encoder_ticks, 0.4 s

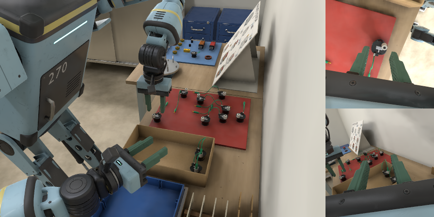R joints 26 57 -21 118 140 -25 94, 461 -191 181, 50 87 0, 87 -50 0, 43. L joints 129 23 -128 125 84 -55 9, 355 108 66, 0 -1 -100, -100 -2 0, 41. Torso joints 442. Base. Camera 644 -654 667, -26 76 -60, 95 30 -4
2340,2702,1805,3392,3638,1759,3118,43,3516,2315,588,3470,3008,1418,2154,41,442,0,0,2048

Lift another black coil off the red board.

2339,2702,1805,3391,3638,1759,3117,43,3450,2323,599,3448,2951,1400,2162,41,442,0,0,2048
